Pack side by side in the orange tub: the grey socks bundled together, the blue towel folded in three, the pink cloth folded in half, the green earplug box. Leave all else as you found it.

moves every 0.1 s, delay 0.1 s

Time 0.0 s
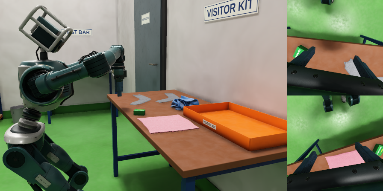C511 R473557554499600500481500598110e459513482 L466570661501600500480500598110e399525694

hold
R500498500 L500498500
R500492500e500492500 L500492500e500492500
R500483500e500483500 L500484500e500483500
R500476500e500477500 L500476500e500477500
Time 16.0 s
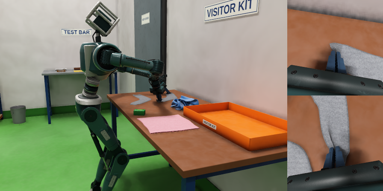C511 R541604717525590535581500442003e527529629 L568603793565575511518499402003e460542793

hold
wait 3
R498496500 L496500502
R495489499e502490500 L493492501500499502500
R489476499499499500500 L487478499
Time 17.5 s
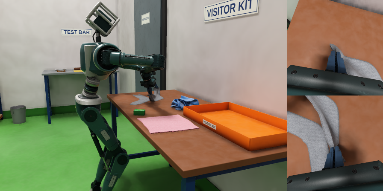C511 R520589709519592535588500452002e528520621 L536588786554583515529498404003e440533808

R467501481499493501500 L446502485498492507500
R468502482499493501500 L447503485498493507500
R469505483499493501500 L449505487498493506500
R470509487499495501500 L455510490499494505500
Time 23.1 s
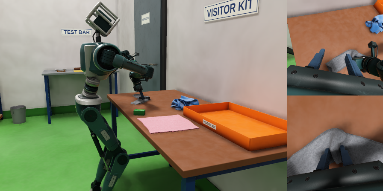C511 R508604736534594501504500400025e513540666 L504552776565574484475500403059e398514812

R500502500500500500490
R500502500500500500490
R501502500500500501492
R501502500500500501494
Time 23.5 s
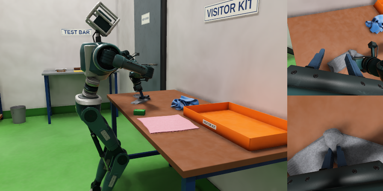C511 R508604736534594501504500400009e513540666 L504552776565574484475500403059e398514812

hold
R500502499
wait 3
R500495499
R500486499
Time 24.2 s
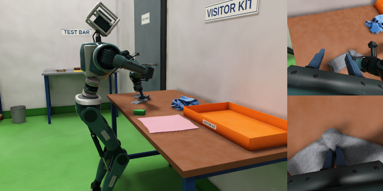C511 R508603736534594501504500400008e513540666 L504553776565574484475500403059e398514812

R501471500
R500459500
R501451499500500499500
R501448498
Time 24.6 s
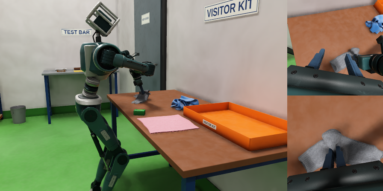C511 R508590736534594502504500400008e515535666 L504552776565574484475500403059e398514812

R503447496500498498500
R506448493501495496500e511464492
R510450488501493494500e513457486
R513451484502492492500e512451481 Le500500501
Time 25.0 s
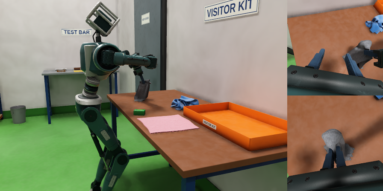C511 R510568734538592505509501400008e519523665 L504552776565574484475500403059e398514812

R514452482502490490500e511452475
R515452481502489490500e508461474
R515455482501490490500e506469474
R514459483501491490500
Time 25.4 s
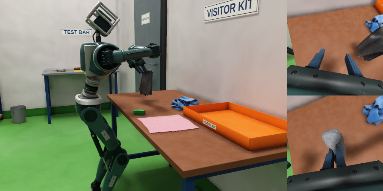C511 R516547726549586514523502403008e524504655 L504552776565574484475500403059e398514812

R510469488501494492500
R507480492500496495500
R503491497
R501497499
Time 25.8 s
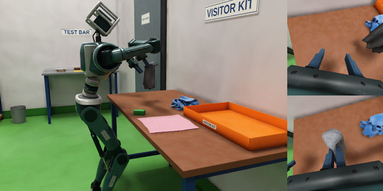C511 R520535722556581519532500405008e525496647 L504552776565574484475500403059e398514812

hold
hold
hold
B500499500
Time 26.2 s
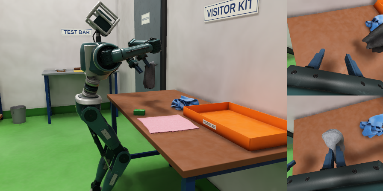C511 R520535721556581518532500405008e525495646 L504552776565574484476500403059e398514812

B500496500
B500492500
B500488500
B500484500
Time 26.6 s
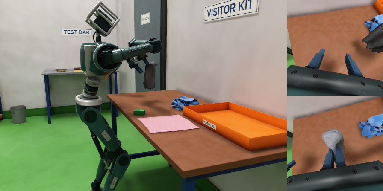C511 R521535720556581518531500405008e525495645 L504553774565574484475500403059e398514811

B500481500
B500478500
B500475499
B500472499
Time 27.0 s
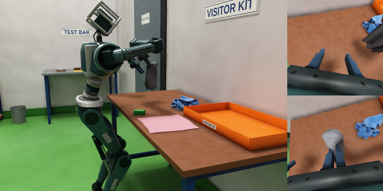C511 R523535712556581518531500405008e528495638 L507553766565574484475500403059e401514804

B500469500
B500466500
B500465500
B500463499
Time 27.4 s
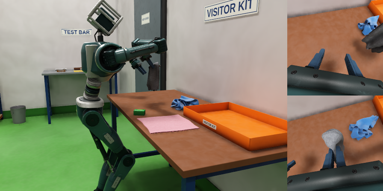C511 R528535697556581518531500405008e533496622 L512552751565574483475500403059e406514788

B500462499
B500461500
B500461500
B500460500
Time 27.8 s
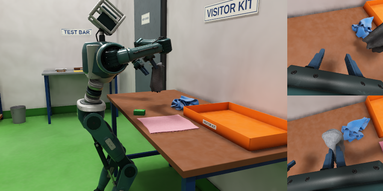C511 R533535681556581518531500405008e538496606 L517552735565574483475500403059e412514772

B500460499
B500461499
B500462500
B500463500
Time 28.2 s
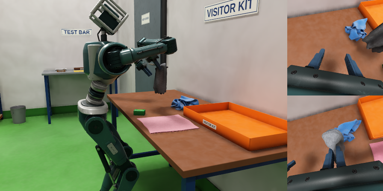C511 R538535667556581518531500405008e542496594 L522552721565574483475500403059e416514760

B500464500
B500466499
B500469500
B500471500
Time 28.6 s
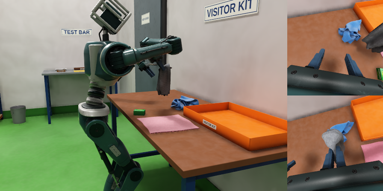C511 R543535653556581518531500405008e547496579 L527552707565574483475500403059e421514746

B500474500
B500477499
B500480499
B500484500
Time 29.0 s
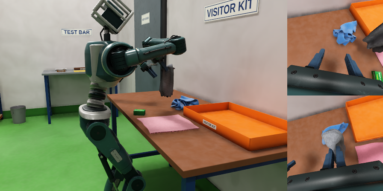C511 R546535641556581518531500405008e551496566 L531552696565574483475500403059e425514733

B500488500
B500491500
B500495500
hold
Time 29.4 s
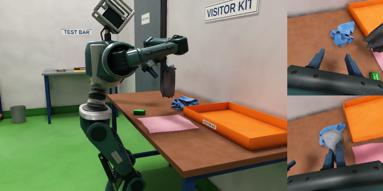C511 R548535638556581518531500405008e552496563 L532553692565574483475500403059e426514730

hold
hold
hold
hold
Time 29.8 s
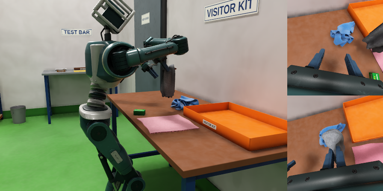C511 R548535638556581518531500405008e552496563 L532552692565574483475500403059e426514730

hold
hold
hold
R504500494
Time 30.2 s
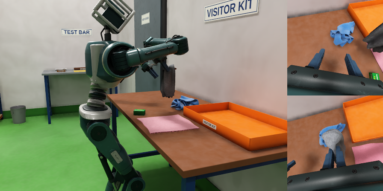C511 R548535638556581518531500405008e552496563 L532552692565574483475500403059e426514730

R510500486
R519500473
R526500463500500499500
R530500456
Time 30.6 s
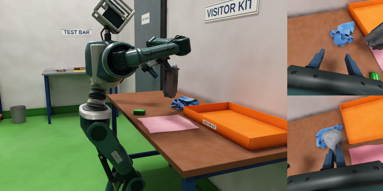C511 R553535630556581518531500405008e553496555 L532553692565574483475500403059e426514730

R532500454500500499500
R533500454
R533500454500500499500
R532500453
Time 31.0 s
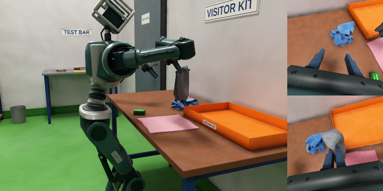C511 R566536610557580518531500405008e554500532 L532552692565574483475500403059e426514730

R532500453500500499500e482506445
R533500454
R533500454500500499500
R532501454
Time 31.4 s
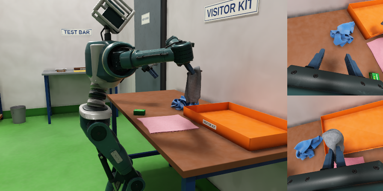C511 R581536588558579518531500405008e544504504 L532552692565574483475500403059e426514730

R532500454501500499500
R533499454
R533500453500500499500
R533500454500500498500
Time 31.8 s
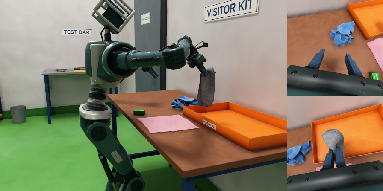C511 R593536570558579519531500405008e536508493 L532552692565574483475500403059e426514730

R532500454
R532500454
R532500454e485500488
R533500454500500499500e489500491
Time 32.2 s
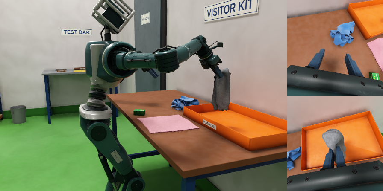C511 R606536550560578519531500405008e527510485 L532552692565574483475500403059e426514730

R533500453e493500495
R532502454500500499500
R531503455
R527510461
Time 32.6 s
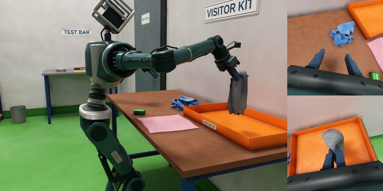C511 R619537530560577520531500405008e524510482 L532553692565574483475500403059e426514730

R522520467500500499500
R516533473
R511542477499501499500
R509545477497502500500
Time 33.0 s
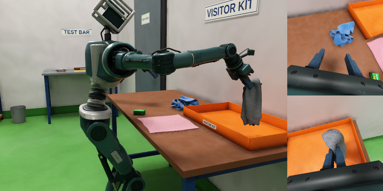C511 R628549515561577519530500405008e524513482 L532552692565574483475500403059e426514730

R510543474495503501500
R512539468493504501500
R513535464491505501500
R513532463491506502500
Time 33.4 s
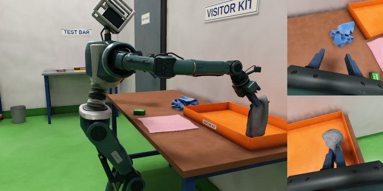C511 R632564504561579510526493404008e526516483 L532553692565574483475500403059e426514730

R511532467491506503500
R507531480493504504500e515504513
R501530495494502506500
R496528513497501509500
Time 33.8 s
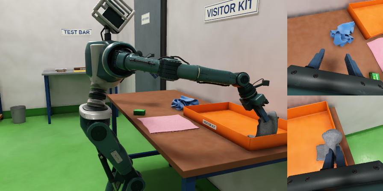C511 R636578493556583497520483404008e531519488 L532552692565574483475500403059e426514730

R491530527499499513500
R488530534500498514500
R487528535500498514500
R488525532500498512500
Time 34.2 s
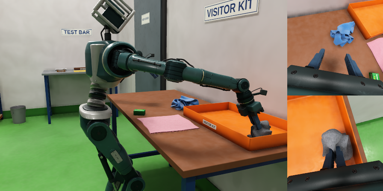C511 R632590504541591497524486404008e537522495 L532553692565574483475500403059e426514730

R491520527501498510518
R494512516501499506500
R498504505500499503515
R499501500
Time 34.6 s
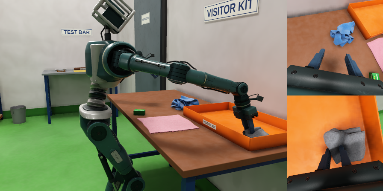C511 R629597513530595499528490404029e542525502 L532553692565574483475500403059e426514730

R500500500500500500500
hold
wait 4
R499491504
R496481510501499500503
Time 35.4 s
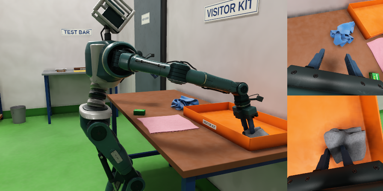C511 R629597513529596498528490405031e542524502 L532553692565574483475500403059e426514730

R492467517503496499500
R489457522504493499500
R486454526505491499500
R483458530506490499500
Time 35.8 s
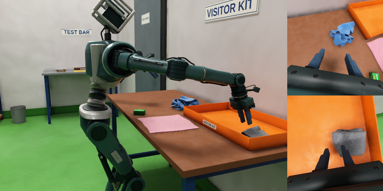C511 R626585519530595503533493406034e539520497 L532552692565574483475500403059e426514730

R480469533506491500500
R477479538504492500500
R474491543502494501500
R473499547500495501500e502496502
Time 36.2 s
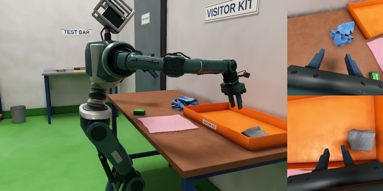C511 R618571534530594514545499411034e535516492 L532552692565574483475500403059e426514730

R472503549499495501500
R471503549499496502500
R471503548499496502500
R472503548500496501500
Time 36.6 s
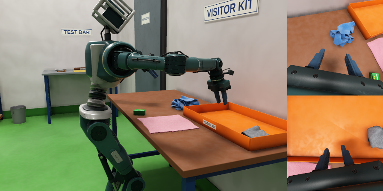C511 R607571554528595515551499414034e538515495 L532553692565574483475500403059e426514730

R471503549500495501500
R471504549499495502500e516499523
R472503549499496502500e516497525
R472502548500496501500
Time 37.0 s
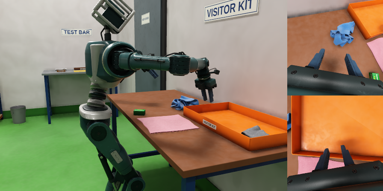C511 R595572575525595516556499417034e543515502 L532553692565574483475500403059e426514730

R471503548500496501500
R471504548499495501500
R472503549499495501500
R472503548500496501500
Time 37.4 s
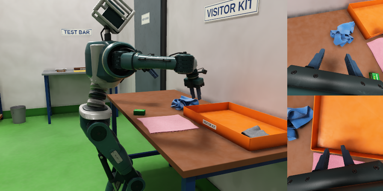C511 R583574596523596517561499421034e550516516 L532552692565574483475500403059e426514730

R472504548500496502500
R474505548499496502500e509500546
R477509549499496502500
R480513548499497502500
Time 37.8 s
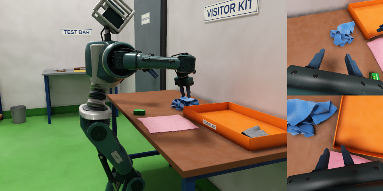C511 R572576616520597517566500425034e555517534 L532553692565574483475500403059e426514730

R483518548498498502500
R487522548498498502500
R489524547498498503500
R490522543498498503500
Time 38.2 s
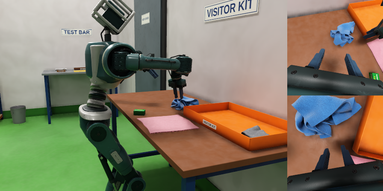C511 R565583637516598514569499427034e555521555 L532552692565574483475500403059e426515730

R492517532
R496510520499499501500
R499505509
hold
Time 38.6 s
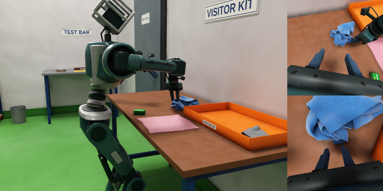C511 R562590651512599512570500429034e550525571 L532553692565574483475500403059e426515730

hold
hold
hold
hold
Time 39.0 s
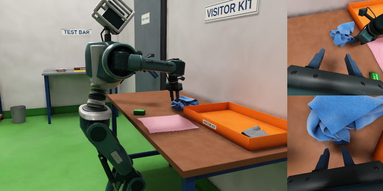C511 R562590652512599512570500429034e550525572 L532553692565574483475500403059e426515730

R501500499
hold
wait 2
R501506500499501501500
R503513499498502502500
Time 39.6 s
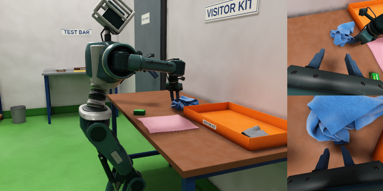C511 R563591652512599512570500429034e550525572 L532553692565574483475500403059e426515730

R504523499497502503500
R505529499497502503500
R504527500498502502500
R503520500499501501500
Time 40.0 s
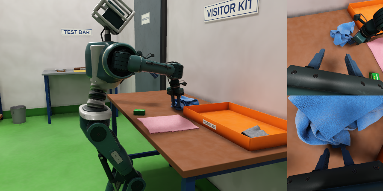C511 R565602651508599507568500426034e547531575 L532553692565574483475500403059e426515730

R501513500
R500507500
R500503500
hold
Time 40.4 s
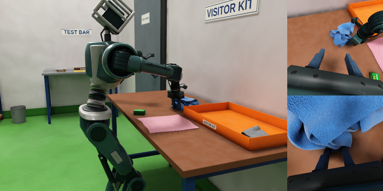C511 R565605651508599507568500426034e547533576 L532552692565574483475500403059e426515730

R500503500500500501466
hold
hold
hold
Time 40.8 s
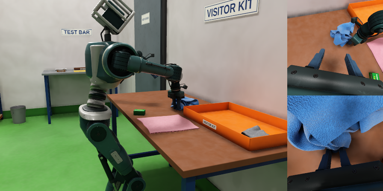C511 R565605651508599507568500426018e547533576 L532552692565574483475500403059e426515730

hold
hold
R499504500500500500500
hold
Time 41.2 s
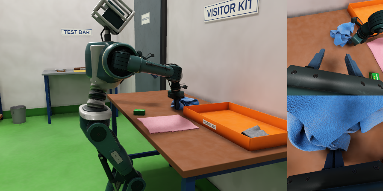C511 R565605651508599507568500426003e547533576 L532552692565574483475500403059e426515730

hold
R499503499
R498500497
R497495495
R496485492500501500500
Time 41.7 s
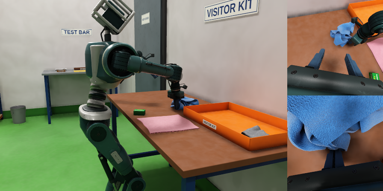C511 R565605651508599507568500427003e547533576 L532553692565574483475500403059e426515730

R496473492501501499500
R499463495502502497500
R502457500503504496500
R506452504504505495500
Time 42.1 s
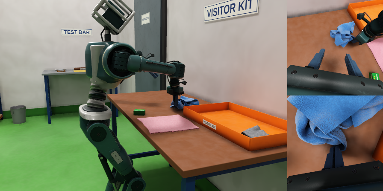C511 R563595648510599509567500425003e550527571 L532552692565574483475500403059e426515730

R509449508505505494500
R510447510505506493500 L501500499
R510447511505506494500 L502501497
R510449511505505494500 L504501494500499499500
